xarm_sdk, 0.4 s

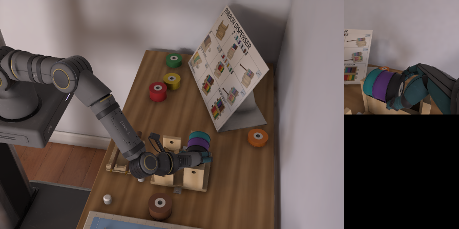R 655 -48 81, 13 72 -68, 98 -1 18, 62, tips 12 3 105, 18 77 105, 4 78 105. Base. Camera 724 -825 1024, -13 70 -70, 98 18 0
arm.set_servo_cartesian([654.8, -48.1, 80.9, 165.5, -45.3, 100.1])
arm.set_gripper_position(654)
arm.move_thumb(12.2, 3.0, 105.0)
arm.move_index(18.4, 77.4, 105.4)
arm.move_middle(3.8, 77.9, 105.5)
base.move(0.0, 0.0, 0.0)

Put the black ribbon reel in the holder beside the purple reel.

arm.set_servo_cartesian([655.0, -48.2, 81.1, 165.5, -45.3, 100.0])
arm.set_gripper_position(592)
arm.move_thumb(11.6, 2.8, 105.0)
arm.move_index(18.0, 78.5, 105.4)
arm.move_middle(3.6, 78.8, 105.5)
base.move(0.0, -0.1, 0.0)
